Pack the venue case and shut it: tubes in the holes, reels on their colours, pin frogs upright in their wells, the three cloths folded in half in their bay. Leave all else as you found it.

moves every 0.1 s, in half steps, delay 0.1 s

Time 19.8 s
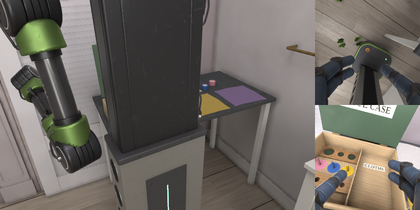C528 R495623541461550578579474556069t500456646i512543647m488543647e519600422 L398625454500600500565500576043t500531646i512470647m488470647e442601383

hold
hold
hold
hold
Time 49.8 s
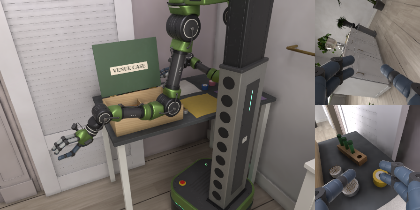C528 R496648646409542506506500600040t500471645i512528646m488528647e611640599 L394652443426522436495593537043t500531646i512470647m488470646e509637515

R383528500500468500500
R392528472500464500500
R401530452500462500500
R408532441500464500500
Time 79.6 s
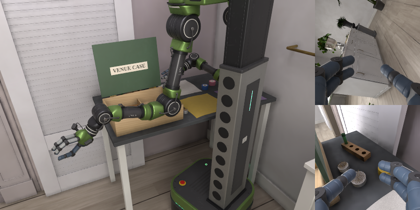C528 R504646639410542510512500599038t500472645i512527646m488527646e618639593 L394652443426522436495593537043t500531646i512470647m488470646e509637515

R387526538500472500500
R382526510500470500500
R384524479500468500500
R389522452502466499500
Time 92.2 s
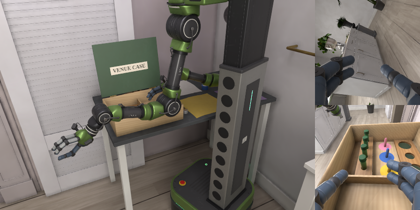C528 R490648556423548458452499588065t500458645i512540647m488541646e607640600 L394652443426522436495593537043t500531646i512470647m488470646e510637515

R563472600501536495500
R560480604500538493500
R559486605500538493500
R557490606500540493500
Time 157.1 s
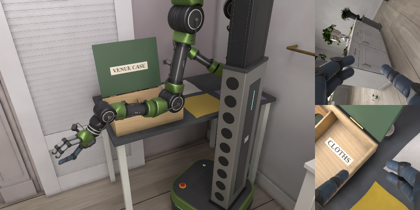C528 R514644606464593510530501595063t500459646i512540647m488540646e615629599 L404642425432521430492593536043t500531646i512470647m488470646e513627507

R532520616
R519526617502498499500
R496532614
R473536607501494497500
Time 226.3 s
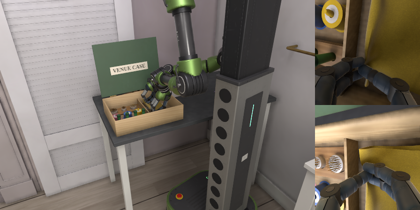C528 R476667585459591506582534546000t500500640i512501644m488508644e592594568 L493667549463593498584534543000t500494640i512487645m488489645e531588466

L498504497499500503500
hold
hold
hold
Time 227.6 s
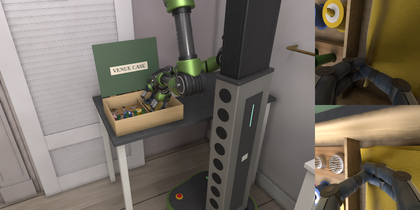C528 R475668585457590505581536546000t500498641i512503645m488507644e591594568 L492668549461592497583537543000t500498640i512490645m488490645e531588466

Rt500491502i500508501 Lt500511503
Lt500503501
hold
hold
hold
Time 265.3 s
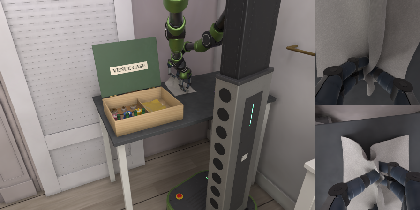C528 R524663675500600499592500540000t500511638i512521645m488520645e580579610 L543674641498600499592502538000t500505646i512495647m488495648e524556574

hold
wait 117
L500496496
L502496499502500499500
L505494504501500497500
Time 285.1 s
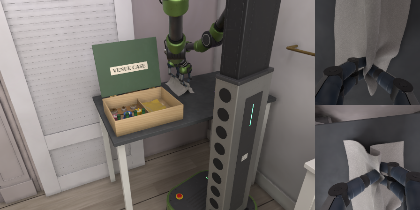C528 R524663675500600499592500540000t500511638i512521645m488520645e580579610 L544663640500600500592500539000t500505646i512495647m488495648e522578552

R501466495 L501466495
R502452492 L501452490500498500500
R503436486503498501500 L503438486
R504428479 L505428481498498501500
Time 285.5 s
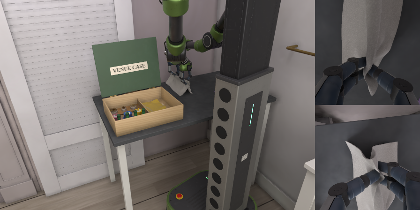C528 R525658674500600500592500540000t500511638i512521645m488520645e581580608 L544658640500600500592500540000t500505646i512495647m488495648e522580549

R507424473 L510426473
R509428464 L512428465
R513434455 L515434456
R515442447 L516442446
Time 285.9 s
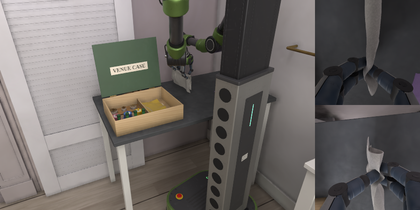C528 R526645670500600501591500540000t500511638i512521645m488520645e585584602 L546645635500600500591500541000t500505646i512495647m488495648e522583543

R519450439 L519450439
R521456434 L519456435
R520464429 L519462430
R517468427 L517468427
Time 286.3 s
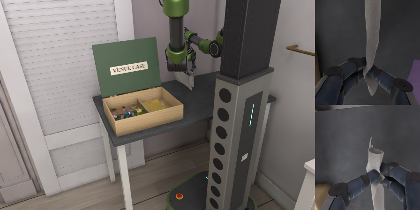C528 R529637660500600501591500540000t500511638i512521645m488520645e589589593 L549637626500600500591500541000t500505646i512495647m488495648e522588534

R515474423 L515474423
R512476423 L514478422
R511480421 L510480419
R508482420 L508482420
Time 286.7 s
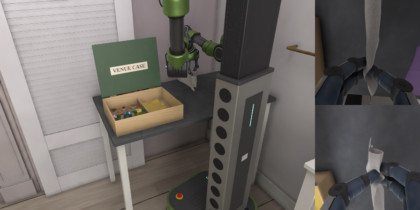C528 R532632647500600501591500540000t500511638i512521645m488520645e594592584 L551632613500600500591500541000t500505646i512495647m488495648e522592523

R504482421 L505482420
R501482420 L502482422
R496482420 L496482420
R494484420 L494482420
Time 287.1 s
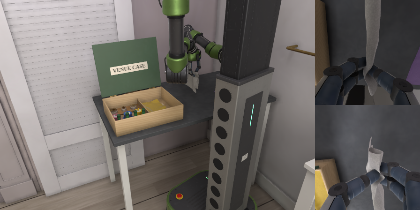C528 R532629634500600501591500541000t500511638i512521645m488520645e598594575 L552629599500600500591500541000t500505646i512495647m488495648e520594511

R489484420 L489484420
R485486420 L486484422
R480486424 L480486424
R476486426 L475486424
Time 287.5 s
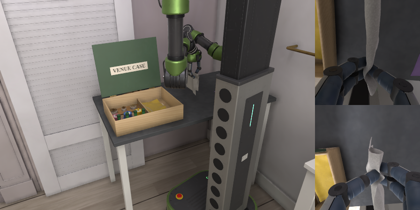C528 R530627620500600501591500540000t500511638i512521645m488520645e603595568 L550626586500600500591500541000t500505646i512495647m488495648e518595499

R474488429 L474488429
R472488435 L475490436
R477492446 L477492446
R480492456 L480494456
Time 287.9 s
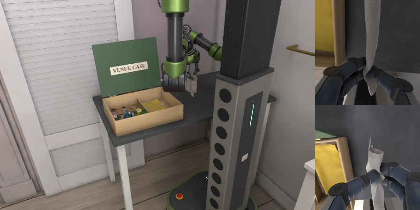C528 R525625609500600501591499541000t500511638i512521645m488520645e605595565 L545625574500600500591500541000t500505646i512495647m488495648e516594487

R486496469 L486494469500500500500
R490496480 L492496479
R496498489 L496498489
hold
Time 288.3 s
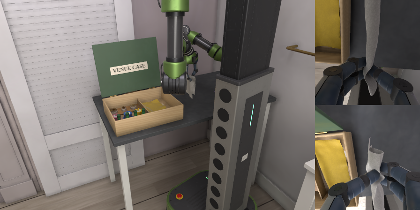C528 R522624604500600501591500541000t500511638i512521645m488520645e606595564 L543624569500600500591500541000t500505646i512495647m488495648e515594481

hold
hold
hold
hold
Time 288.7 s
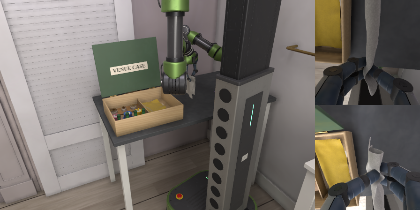C528 R522624603500600500591500541000t500511638i512521645m488520645e606595564 L542624569500600500591500541000t500505646i512495647m488495648e515593480

L503500498
L504500500
hold
hold
hold
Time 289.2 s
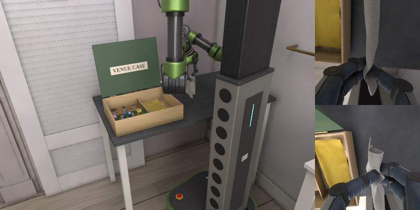C528 R522624603500600500591500541000t500511638i512521645m488520645e606595564 L543624569500600500591500541000t500505646i512495647m488495648e515593480

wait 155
R499498498 L498498497
R495496496 L492496495
R486492492 L486492492
R478488490503500501500 L478488490
R468486486 L471486487503498501500
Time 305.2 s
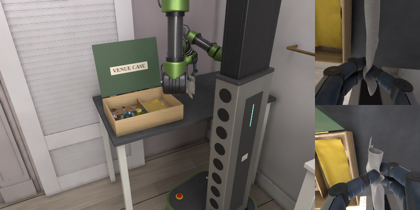C528 R521624603500600500591500540000t500511638i512521645m488520645e605595564 L542623569500600500591500541000t500505646i512495647m488495648e516593480

R463486485 L465488484
R460488484503500501500 L462490483
R462490483504498502500 L459492483501500502500
R461494482 L459494483
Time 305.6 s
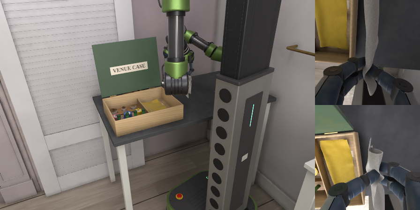C528 R515622601500600502591499540000t500511638i512521645m488520645e602595567 L536621567500600501591499541000t500505646i512495647m488495648e517593477

R461496482 L461496482
R460500480501500502500 L463500481
R460502480 L463504481
R463508481502500503500 L463508481
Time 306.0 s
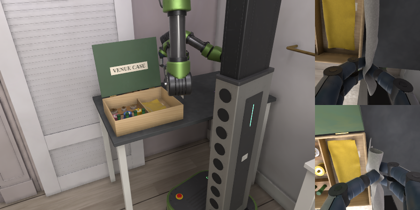C528 R508621598499600503591500541000t500511638i512521645m488520645e598595568 L529621564500600501591500541000t500505646i512495647m488495648e520592474

R464512482 L463512481
R469520484504500502500 L468520482
R476526484 L477528486
R487534489 L488536491501500502500
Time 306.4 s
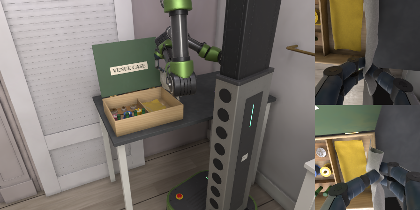C528 R501623595498600504591500541000t500511638i512521645m488520645e594594569 L522623561500600501591500541000t500505646i512495647m488495648e523591472

R495538496 L495540496
R502544499501500502500 L501542497
R503544498 L503544498503500501500
R503544498504500502500 L503544498
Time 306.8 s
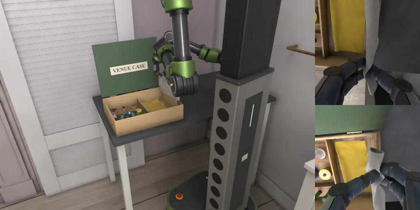C528 R499630594498600505591500541000t500511638i512520645m488520645e595594568 L520630560499600502591500541000t500505646i512495647m488495648e525591470

R503544498 L503544498
R504544500 L504544500501500502500
R505544501 L507544500
R508544502503500501500 L507544500
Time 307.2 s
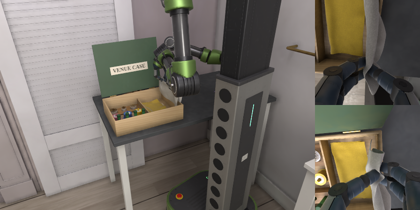C528 R500637594497600507591500541000t500511638i512520645m488520645e597595567 L520637560499600503591500541000t500505646i512495647m488495648e525590468

R507544500504500502500 L505544501
R504542500 L503542498503500501500
R498542497504500502500 L500542496504500502500
R491540493504500502500 L493540492
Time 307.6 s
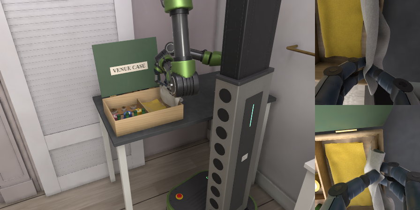C528 R500645595497600508591500541000t500511638i512520645m488520645e599595567 L521645560499600503591500541000t500505646i512495647m488495648e525590468

R487538489507500503500 L485538490
R479534489 L479536489
R477532488504500502500 L476534487
R476530487504500502500 L476530487503500501500
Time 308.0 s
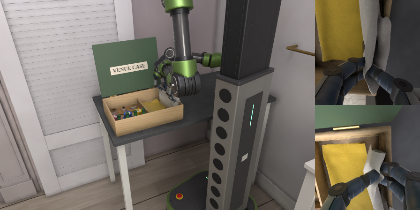C528 R498652593496599511591500541000t500511638i512520645m488520645e598595567 L519652559498600504591500541000t500505646i512495647m488495648e526589467

R478528487 L478526487
R481524488 L482522490
R485518490501500502500 L485518490503500501500
R490512495 L489512493
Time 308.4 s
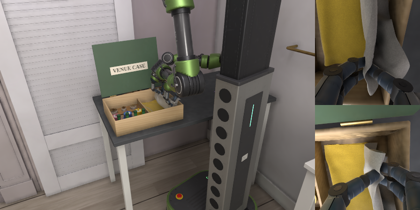C528 R494657592495599513591499541000t500511638i512520645m488520645e595594567 L514657557498600505591500541000t500505646i512495647m488495648e529589467

R495508496 L494508494
hold
hold
hold
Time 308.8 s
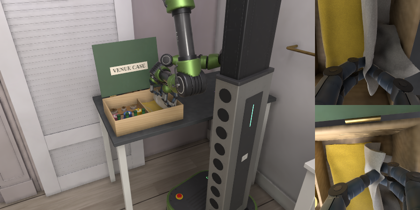C528 R492659591494599513591500541000t500511638i512520645m488520645e594594567 L513659556498600506591499541000t500505646i512495647m488495648e530589467

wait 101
R499500498 L499500498
R496502498502500499500 L496502498
R492508495 L490506495503500501500
R489512493503500498500 L485510490
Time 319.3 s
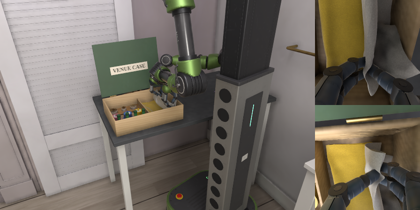C528 R492660591495599513591499541000t500511638i512520645m488520645e594594567 L512659556498600506591500541000t500505646i512495647m488495648e531589467

R483514491503500498500 L481514488504500500500
R479516489506500499500 L476516487505500497500
R477518488506502499500 L474516488505500497500
R477518488505502497500 L473516486505500497500
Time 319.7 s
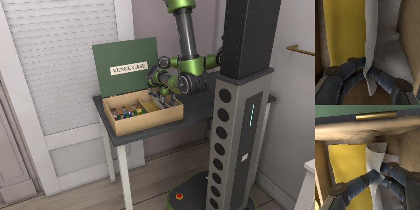C528 R489662589496599516591497541000t500511638i512520645m488520645e591594568 L508662555499600509591498541000t500505646i512495647m488495648e533589468

R477516488505502497500 L475518485503500498500
R478516487505500497500 L475518485505500497500
R477516486506500499500 L475518485505500497500
R477516488506500499500 L476516487505500497500
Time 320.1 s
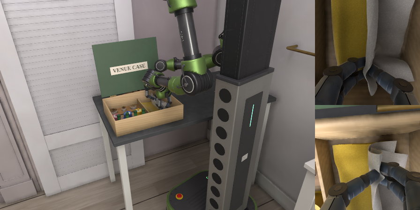C528 R484666587498598519591494540000t500511638i512520645m488520645e585593568 L504665552501599512591494541000t500505646i512495647m488495648e537589471

R477514488505500497500 L476514487505500497500
R479512489505500497500 L477514488
R482510490505502497500 L481512488502502496500
R488508491 L485510490
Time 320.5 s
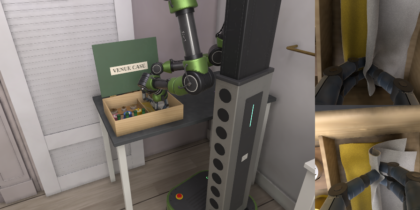C528 R480668586500598522591491539000t500511638i512520645m488520645e580591568 L499668550503599514591491541000t500505646i512495647m488495648e539590475

R491504493 L491506493
R495502496 L495504496500500500500
R499500498
hold
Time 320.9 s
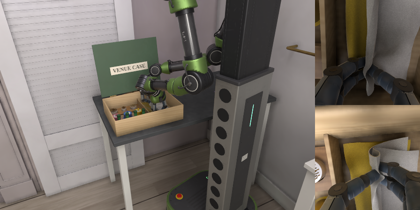C528 R478669585501597523592490539000t500511638i512520645m488520645e577590568 L497669549505599515591490540000t500505646i512495647m488495648e539590478

R503498501502500499500
hold
hold
R502500499 L502498499
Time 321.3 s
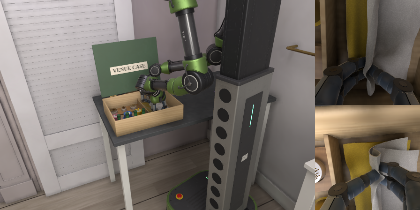C528 R479669585501597524592489539000t500511638i512520645m488520645e577590568 L497669549504599515591490540000t500505646i512495647m488495648e539590478

hold
hold
hold
hold
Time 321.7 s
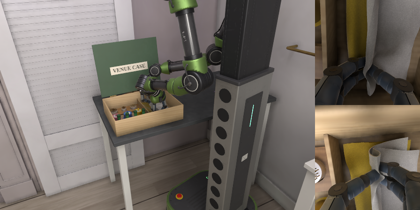C528 R478669585502597524592489539000t500511638i512520645m488520645e576590568 L497669549504599515591490540000t500505646i512495647m488495648e539590478

hold
hold
hold
hold
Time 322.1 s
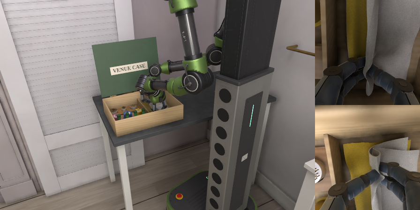C528 R478669585502597524592489539000t500511638i512520645m488520645e576590568 L497669549504599515591490540000t500505646i512495647m488495648e539590478

hold
hold
hold
hold
hold
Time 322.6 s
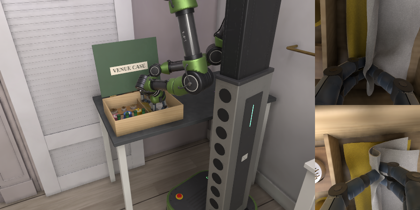C528 R478669585502597524592489539000t500511638i512520645m488520645e576590568 L497669549504599515591490540000t500505646i512495647m488495648e539590478

hold
hold
hold
hold
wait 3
